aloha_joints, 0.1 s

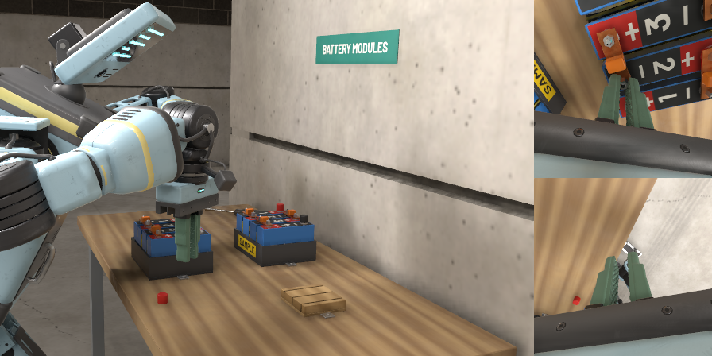R joints 115 81 -69 126 101 -105 81, 368 -386 198, -1 0 -100, -57 -82 0, 13. L joints 139 50 -109 133 -82 79 158, 369 197 127, 0 0 -100, -98 21 0, 9. Torso joints 401. Base. Camera 366 -1360 495, 13 98 -17, 99 -13 3
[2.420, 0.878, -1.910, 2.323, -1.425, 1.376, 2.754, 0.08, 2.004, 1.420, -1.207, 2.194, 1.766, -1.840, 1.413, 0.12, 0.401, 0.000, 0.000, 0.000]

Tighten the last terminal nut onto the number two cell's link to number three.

[2.412, 0.878, -1.914, 2.320, -1.434, 1.372, 2.752, 0.00, 2.004, 1.419, -1.207, 2.193, 1.766, -1.840, 1.413, 0.12, 0.401, 0.000, 0.000, 0.000]
